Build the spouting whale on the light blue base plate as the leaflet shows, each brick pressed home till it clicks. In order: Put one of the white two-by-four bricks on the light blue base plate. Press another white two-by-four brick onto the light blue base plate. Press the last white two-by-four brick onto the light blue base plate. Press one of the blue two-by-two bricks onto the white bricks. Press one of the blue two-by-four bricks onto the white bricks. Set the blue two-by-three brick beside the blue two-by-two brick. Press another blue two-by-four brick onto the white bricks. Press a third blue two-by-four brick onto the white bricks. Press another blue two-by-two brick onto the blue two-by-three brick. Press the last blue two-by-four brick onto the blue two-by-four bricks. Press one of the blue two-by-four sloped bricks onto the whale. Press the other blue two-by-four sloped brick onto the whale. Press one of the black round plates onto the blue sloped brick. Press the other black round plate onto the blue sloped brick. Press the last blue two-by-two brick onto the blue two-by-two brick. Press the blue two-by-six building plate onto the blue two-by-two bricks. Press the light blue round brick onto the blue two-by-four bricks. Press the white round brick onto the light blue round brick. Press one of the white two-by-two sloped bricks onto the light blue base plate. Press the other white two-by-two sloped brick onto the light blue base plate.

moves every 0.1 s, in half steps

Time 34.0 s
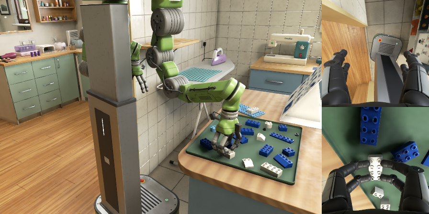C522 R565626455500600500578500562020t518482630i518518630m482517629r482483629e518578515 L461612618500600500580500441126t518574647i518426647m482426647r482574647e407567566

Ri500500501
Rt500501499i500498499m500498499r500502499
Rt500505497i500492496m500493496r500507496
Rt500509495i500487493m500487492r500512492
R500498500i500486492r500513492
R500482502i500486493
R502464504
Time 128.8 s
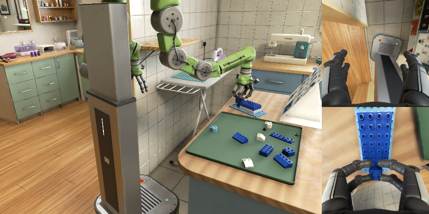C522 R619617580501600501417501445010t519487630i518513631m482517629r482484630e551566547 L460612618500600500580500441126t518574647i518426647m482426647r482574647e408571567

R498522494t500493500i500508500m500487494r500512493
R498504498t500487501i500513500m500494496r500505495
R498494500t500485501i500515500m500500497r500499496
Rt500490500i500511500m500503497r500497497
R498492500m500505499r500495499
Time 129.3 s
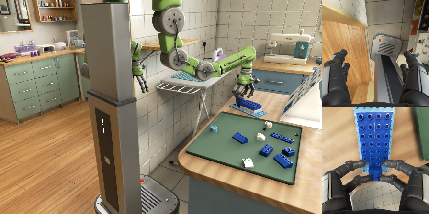C522 R619617580500600500417500445040t519471631i518527631m482517627r482482626e550566547 L461612618500600500580500441126t518574647i518426647m482426647r482574647e408571567

Rm500508502r500492502
Rm500510504r500491504
Rm500509504r500492504
R500498498500502500500i500497500m500499502r500501502
R502490490500512500500t500505500i500495500r500504501
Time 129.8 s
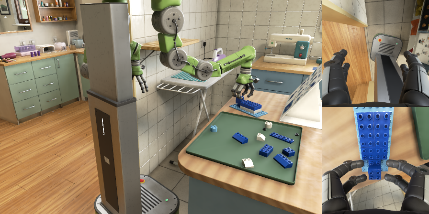C522 R619616580500600500416500445044t519470631i518530631m482528631r482472630e550566547 L461612618500600500580500441126t518574647i518426647m482426647r482574647e408571567

R507484480500522500500t500508500i500495500m500495500
R513484458500526500500i500495500m500497500r500504500
R516486434500528500500i500496500r500502500
R514488414500528500500t500497500i500499500
R510492404500528500500t500502498i500492497m500492497r500508497
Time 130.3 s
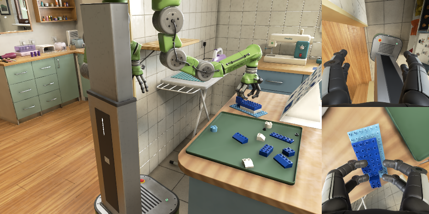C522 R622613569500600501406500465030t519477631i518523631m482523630r482478630e551566541 L461612618500600500580500441126t518574647i518426647m482426647r482574647e408571567

R507494398498528500500t500501500i500499500m500499500r500501500
R501498398498526500500t500504499i500494498m500495498r500505498
R499498398498526500500t500500501i500503502m500503502r500497502
R495498398498528500500i500503501m500503501r500497501
R493498400500528500500
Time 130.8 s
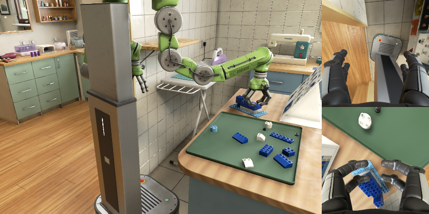C522 R623612538500600500400500493026t519478631i518521630m482520630r482480630e549567531 L461612618500600500580500441126t518574647i518426647m482426647r482574647e408571567

R493500400500528500500
R491504400498526500500
R491502400498526500500
R489502400498528500500
R487504400498528500500
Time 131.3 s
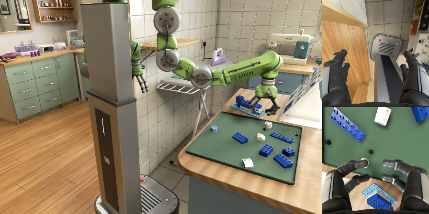C522 R621613510500600500402500519028t519478631i518522631m482522630r482478630e547568521 L461612618500600500580500441126t518574647i518426647m482426647r482574647e408571567

R483506402498526500500
R481506401498528500500
R481508401500528500500
R478508403500526500500
R474510405498526500500
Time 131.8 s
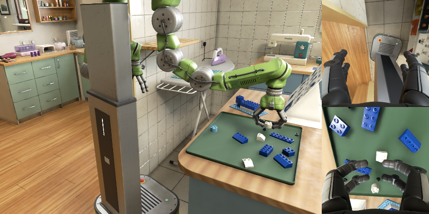C522 R616615482500600501410500544028t519478631i518522631m482522630r482478630e547568511 L461612618500600500580500441126t518574647i518426647m482426647r482574647e408571567

R470512405498528500500
R468514411498528500500
R468516423498526500500
R467516443498524500500
R473512463498520500500
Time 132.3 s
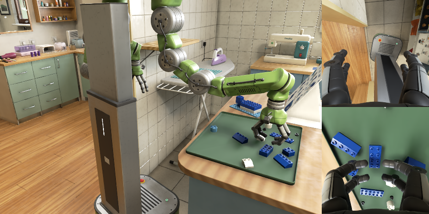C522 R608620460500600501424500565028t519478631i518522631m482522630r482478630e545569502 L461612618500600500580500441126t518574647i518426647m482426647r482574647e408571567

R484508484
R494502496
hold
R500498502500502500500
hold
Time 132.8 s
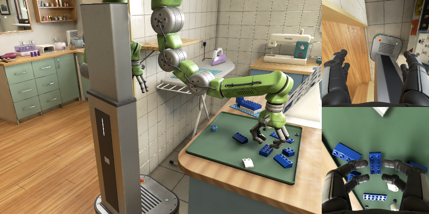C522 R606621457500600500427500569028t519478631i518522631m482522630r482478630e544569502 L461612618500600500580500441126t518574647i518426647m482426647r482574647e408571567

hold
hold
hold
R498496502
hold
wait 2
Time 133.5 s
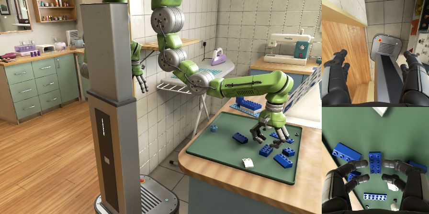C522 R606620457500600500428500569028t519478631i518522631m482522630r482478630e544569502 L461612618500600500580500441126t518574647i518426647m482426647r482574647e408571567

R498510500500498500500
R496522500
R496522500
R498516500
R500510500
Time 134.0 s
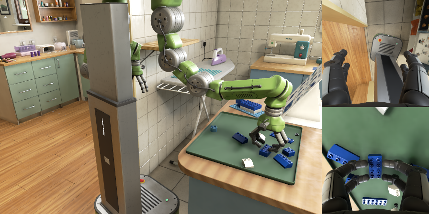C522 R606625457500600500427500568028t519478631i518522631m482522630r482478630e544571502 L461612618500600500580500441126t518574647i518426647m482426647r482574647e408571567

R498506502t500504500i500497500m500497500r500503500
R498502502t500506500i500492500m500492500r500508500
Ri500490500m500490500r500507500
R500500500t500503500i500495500m500495500
Rt500500499i500497499m500498499r500502499
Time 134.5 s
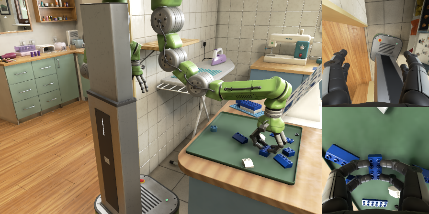C522 R606626457500600500427500568019t519482632i518517632m482516631r482483631e544571502 L461612618500600500580500441126t518574647i518426647m482426647r482574647e408571567

Rt500504496i500492495m500493495r500508495
Rt500507495i500487492m500488492r500513492
R498498502t500509495i500485492m500486492r500515492
R498482502t499508496i500487493m500487493r500514493
R500464504t499506497i500490495m500490495r500511495
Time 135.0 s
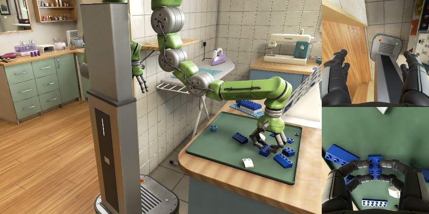C522 R606625457500600500427500568019t519482630i518517631m482516631r482483631e544571502 L461612618500600500580500441126t518574647i518426647m482426647r482574647e408571567

R503456522500502500500
R507458546500506500500
R512464572500506500500i500489494m500490494r500512493
R516472592500506500500t501507496i500488493m500488493r500513493
R517480600500506502500t501508496i500486493m500487493r500515492
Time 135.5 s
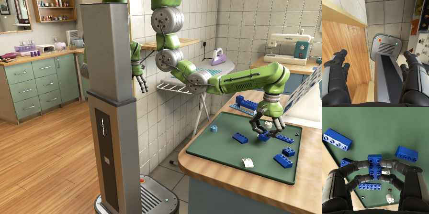C522 R609615472500600500430501571019t518482630i518517631m482516630r482483631e543570508 L461612618500600500580500441126t518574647i518426647m482426647r482574647e408571567

R519484601500506502500t500508495i500486492m500486492
R519486601502506500500r500515491
R517488602502506500500
R517490602502506500500t500507496i500487493m500488493r500514492
R517492600502506500500t500508495i500486492m500486492r500515491
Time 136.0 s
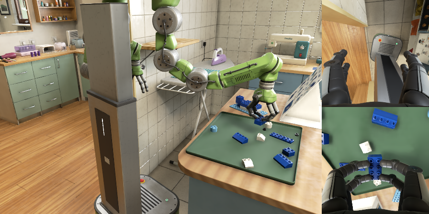C522 R614612500500600499434500575019t518482630i518517631m482516630r482483631e543571518 L461612618500600500580500441126t518574647i518426647m482426647r482574647e408571567

R517492600502506500500t501507497i500488494m500488494r500513493
R517492602500504500500t501506497i500489495m500490495r500512494
R517494602500504500500t500507496i500488493m500488493r500513492
R519494601502506500500t500505497i500490495m500490495r500511494
R519496603502506500500
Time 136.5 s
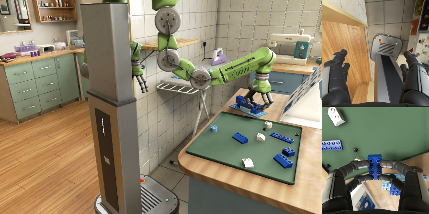C522 R619610525499600499438501578019t518482631i518517631m482516630r482483631e547570527 L461612618500600500580500441126t518574647i518426647m482426647r482574647e408571567

R517496602502506498500t500506496i500489494m500489494r500513493
R517498600502506498500t500507496i500487493m500488493r500514492
R517500600502506498500t500508495i500486492m500486492r500516491
R516504594502506500500
R514506586502506500500
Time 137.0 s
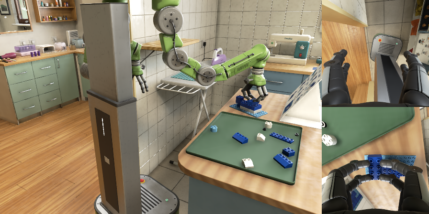C522 R625611556499600500443500582019t519482630i518517631m482516630r482483631e554569538 L461612618500600500580500441126t518574647i518426647m482426647r482574647e408571567

R512508566
R507508546500504498500
R501504524
Rt500507497i500488494m500488494r500513493
R498498498t500505497i500490495m500490495r500511494
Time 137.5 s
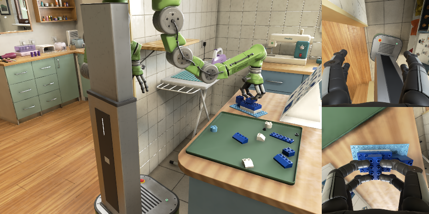C522 R627613567500600499446500584019t519482630i518517631m482516630r482483631e556568543 L461612618500600500580500441126t518574647i518426647m482426647r482574647e408571567

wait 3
R498498498
hold
R498498498
hold
hold
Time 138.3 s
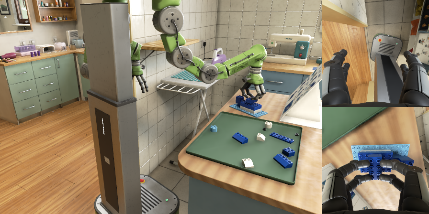C522 R627613566500600500446500584019t519482630i518517631m482516631r482483631e556568543 L461612618500600500580500441126t518574647i518426647m482426647r482574647e408571567

R498504500
R498510500
R498510500
R498508500
hold
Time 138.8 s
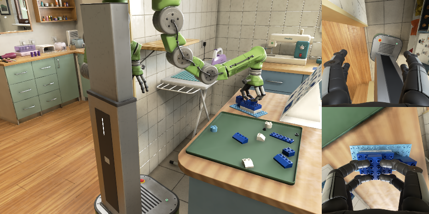C522 R628615566500600500446500584019t519482630i518517631m482516631r482483631e556569543 L461612618500600500580500441126t518574647i518426647m482426647r482574647e408571567

R496502502
R496502500t500505498
R496502498t500506497i500489494m500489493r500513492
Rt500507497i500487494m500487493r500515492
R500502498t500508497i500486493m500486492r500516491
R500502500t499507497i500487494m500487493r500515492
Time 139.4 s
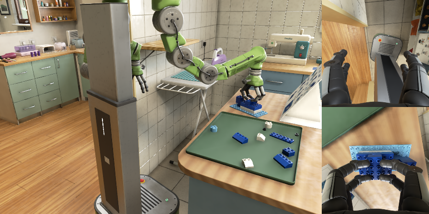C522 R628615567500600500446500584019t519482630i518517631m482516630r482483631e556569543 L461612618500600500580500441126t518574647i518426647m482426647r482574647e408571567

Rt499508496i500486493m500486492r500516491
R496502500t500508496
R494504500
R496512500
R496522498
R498530498
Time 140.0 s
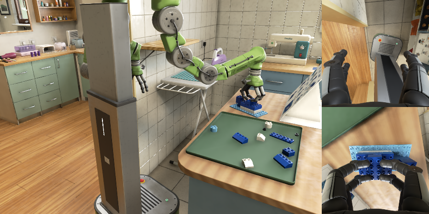C522 R627615567501600500446501584019t519482630i518517630m482516630r482483630e556570543 L460612618500600500580500441126t518574647i518426647m482426647r482574647e408571567

R498540498
R498546498t500509496i500485493r500515493
R496552498
R496554498500500504500
R496548498t500507498i500488496m500489496r500512495
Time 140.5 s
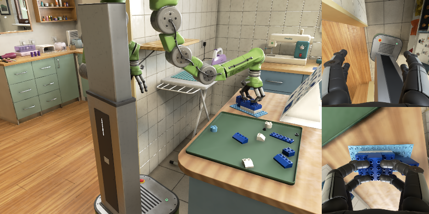C522 R628617567502600500446501584020t519481629i518517628m482516629r482483629e556570543 L459612618500600500580500441126t518574647i518426647m482426647r482574647e408571567

R496524498t500502500i500496500m500496499r500505499e490514496 Le498492498
R496498498t500500501i500500501m500500501r500500501
R498494498t500499500i500501500m500501500r500499500
R498494498t500498500i500502500m500502500r500498500
Rt500497500i500503500m500503500r500497500
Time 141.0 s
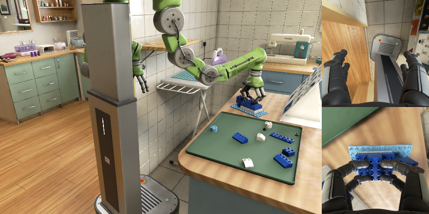C522 R628617567500600500446500584021t519480629i518518629m482517629r482482629e556571543 L461612618500600500580500441126t518574647i518426647m482426647r482574647e408570566

Rt500495500i500506500m500507500r500494500
Rt500496501i500506501m500507501r500494501
hold
Rt500499501m500503501
R498490500i500501501
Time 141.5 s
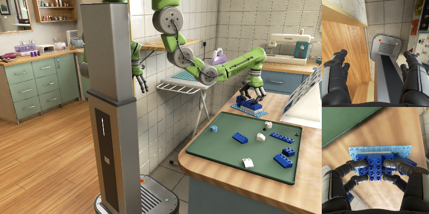C522 R627616566500600500446500584034t519475630i518524630m482524630r482475630e556571543 L461612618500600500580500441126t518574647i518426647m482426647r482574647e408570566

R498474500i500501501
R498462500
R498456500
R498466500
R498484500
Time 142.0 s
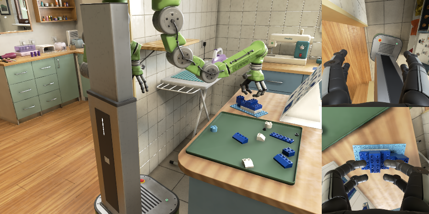C522 R627607567500600500446500584035t519475630i518525631m482525630r482475630e557567543 L461612618500600500580500441126t518574647i518426647m482426647r482574647e408570566

hold
hold
Rt500499501m500501501r500499501
Rt500494506i500506506m500506506r500494506
Rt500484513i500521515m500521515r500479515
Rt500469516i500537516m500537516r500463516
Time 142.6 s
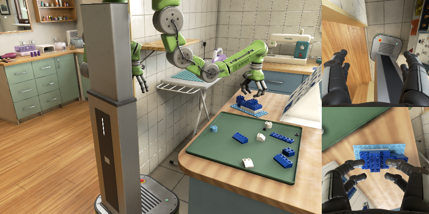C522 R627607567500600500446500584050t519467637i518534638m482533638r482467638e558567543 L461612618500600500580500441126t518574647i518426647m482426647r482574647e408570566

Rt500462510i500539509m500540509r500460509
Rt500474503i500527501
Rt500484498r500488498
Rm500503499
hold
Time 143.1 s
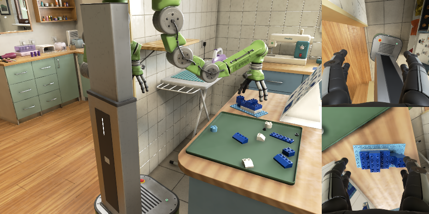C522 R628607567500600500446500584126t519427647i518574647m482573647r482427647e558567543 L461612618500600500580500441126t518574647i518426647m482426647r482574647e408570566

R496496498t500504500i500498500m500498500r500503500
R492490488500502500500t500513500i500492500m500492500r500509500
R485484476t500513500i500488500m500489500r500512500
R475486455500504500500t500509500i500489500m500489500r500511500
R466490435t500506500i500490499m500490499r500511500
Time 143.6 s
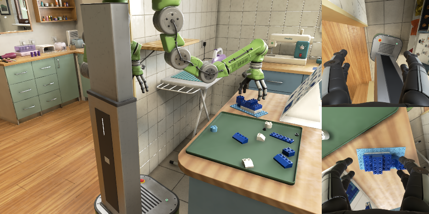C522 R625605561500600500447500585105t519440647i518562647m482562647r482439647e555568540 L461612618500600500580500441126t518574647i518426647m482426647r482574647e408570566

R458494419500504500500i500489499m500490499r500512500
R454498409t500504500i500489500m500489500r500512500
R452502405498504502500t500505500i500495500m500495500r500505500
R450506405498504502500t500507500i500494500m500495500r500505500
R450508405t500508500i500495500m500495500
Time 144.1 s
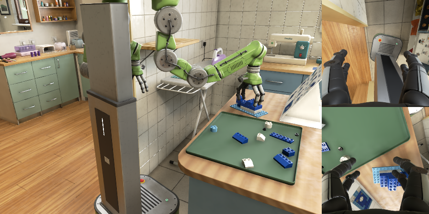C522 R613605537500600500450500587085t519449647i518549647m482550647r482452647e541570530 L461612618500600500580500441126t518574647i518426647m482426647r482574647e408570566

R450510407500504500500t500499500i500495500m500494500r500506500
R452510407t500505500i500486499m500486499r500514499
R452512405498504502500t500502500i500499500m500499500r500500499
R452516405t500504500i500497500m500497500r500502500
R452520407498502502500i500506501m500506501r500493501
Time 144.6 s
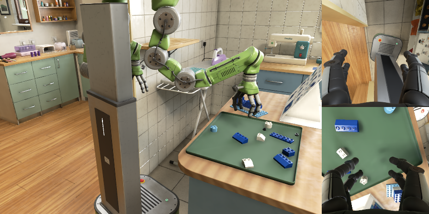C522 R599608511500600501453500588071t519454647i518541646m482541646r482459646e528572523 L461612618500600500580500441126t518574647i518426647m482426647r482574647e408570566

R452522409498504500500i500504500m500504500
R452524411
R458526415498504502500
R462530423498504502500
R469530443
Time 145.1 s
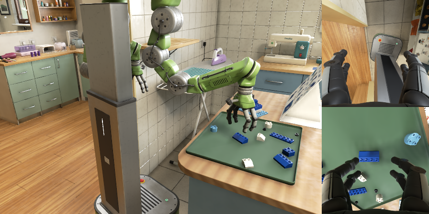C522 R588614489500600500456499590074t519455647i518545646m482545647r482455647e522576520 L461612618500600500580500441126t518574647i518426647m482426647r482574647e408570566

R479524461498502500500
R490512482
hold
R498500502
hold
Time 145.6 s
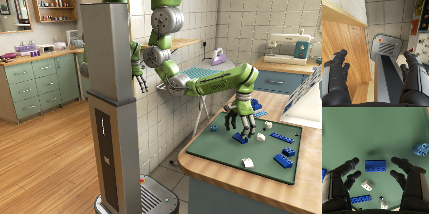C522 R585619482500600500457500590074t519455647i518545646m482545647r482455647e521578520 L461612618500600500580500441126t518574647i518426647m482426647r482574647e408570566

Re492454504
hold
hold
R502500502
hold
R500498502
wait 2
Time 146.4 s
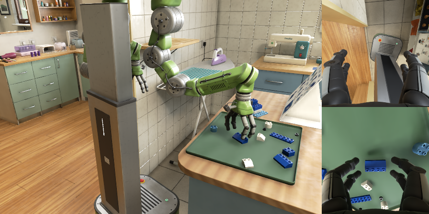C522 R585619482500600500457500590074t519455647i518545646m482545647r482455647e521578520 L461612618500600500580500441126t518574647i518426647m482426647r482574647e408570566

R498514502
R498526502
R500524500
R500518500
R500512502
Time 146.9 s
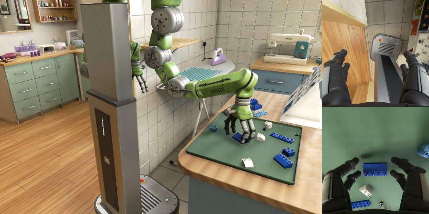C522 R585624482500600500457500590074t519455647i518545646m482545647r482455647e521580520 L461612618500600500580500441126t518574647i518426647m482426647r482574647e408570566

R498508502t500503500i500497500m500497500r500502499
R498504500t500505500i500495500m500495500r500504499
Rt500505500i500495500m500495500r500505500
R500500500t500505500i500495500m500495500r500505500
Rt500504500i500496500m500495500r500505500
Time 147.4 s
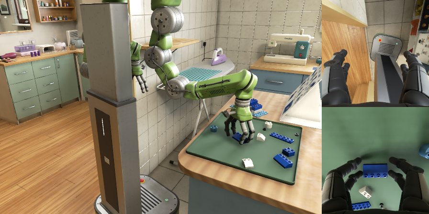C522 R585625482500600500457500590062t519461647i518539646m482540647r482460647e520580520 L461612618500600500580500441126t518574647i518426647m482426647r482574647e408570566

Rt500505499i500493499m500493499r500507499
Rt500510498i500485498m500485498r500515498
R500496502500502500500t499500500i500500501m500498500r500502500
R500482504500508500500t500497501i500504501
R502466510500516500500t500495501i500507501
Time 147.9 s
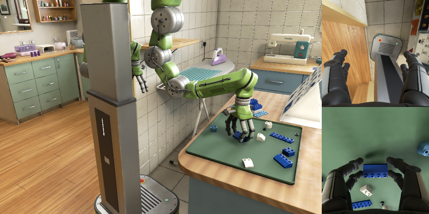C522 R585623482500600500461500592054t518464647i518535647m482538647r482461647e521580520 L461612618500600500580500441126t518574647i518426647m482426647r482574647e408570566

R509454528500526500500r500503500
R517448546500532500500m500497500
R526446567500536500500
R530450583502536500500r500504500
R534458591502536500500m500496500
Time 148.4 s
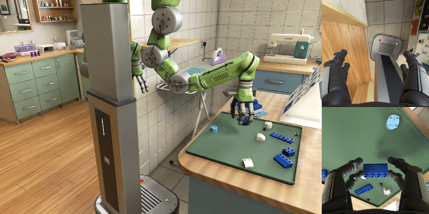C522 R592609499500600500491500600057t519463647i518537647m482539647r482462647e523575522 L461612618500600500580500441126t518574647i518426647m482426647r482574647e408570566

R536468595502536500500r500504500
R538474595500536500500r500505500
R538478597502538500500m500495500
R537484599502538500500
R537488599502536498500
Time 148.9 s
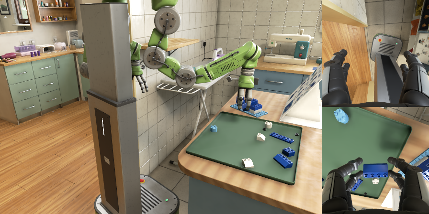C522 R602603526499600499527501596057t519463647i518537647m482538647r482462647e530569526 L461612618500600500580500441126t518574647i518426647m482426647r482574647e408570566

R537492599502536498500m500494499r500505499
R537494599502536500500r500506499
R537498599502536500500
R537502599502536498500m500494499
R537506599502536498500
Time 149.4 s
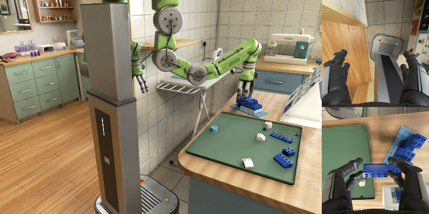C522 R613603553499600499558501581057t518463647i518537647m482538647r482462647e542568535 L461612618500600500580500441126t518574647i518426647m482426647r482574647e408570566

R538506597502536498500r500507499
R536510593502538498500m500493499
R532514583502536498500
R524516565502532498500
R517514544502526498500
